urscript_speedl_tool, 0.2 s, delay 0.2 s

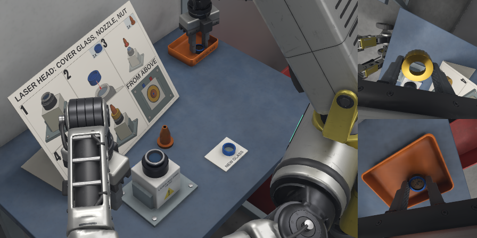R 55 1016 1254, 0 100 0, 84 0 54, 33. L -144 807 565, 0 100 0, -86 0 51, 55. Base. Camera 1039, 0 73 68, 100 0 0

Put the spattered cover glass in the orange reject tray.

speedl(in_tool([-0.003, 0.003, 0.000, 0.00, 0.00, 0.04]), a=5) # right
rq_move(132) # right
speedl(in_tool([0.000, 0.000, 0.000, 0.00, 0.00, 0.00]), a=5) # left
rq_move(156) # left
set_base([0.000, 0.000, 0.00])
